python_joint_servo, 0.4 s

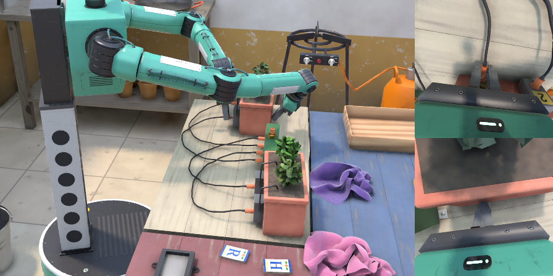R joints 76 15 -84 37 -73 96 -140, 712 -145 59, -42 32 -85, 36 92 17, 0. L joints 77 10 -96 94 69 -79 66, 531 -76 46, 12 -5 -99, 36 93 0, 13. Torso joints 660. Base. Camera 49 -1987 1066, 18 85 -50, 98 -20 1
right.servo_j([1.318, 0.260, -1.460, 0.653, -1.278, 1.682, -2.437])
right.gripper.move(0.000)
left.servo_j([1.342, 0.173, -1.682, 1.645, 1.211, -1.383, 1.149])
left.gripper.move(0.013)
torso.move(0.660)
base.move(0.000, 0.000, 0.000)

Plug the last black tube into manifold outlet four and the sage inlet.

right.servo_j([1.312, 0.287, -1.457, 0.718, -1.276, 1.670, -2.402])
left.servo_j([1.342, 0.164, -1.677, 1.617, 1.210, -1.378, 1.130])
left.gripper.move(0.000)
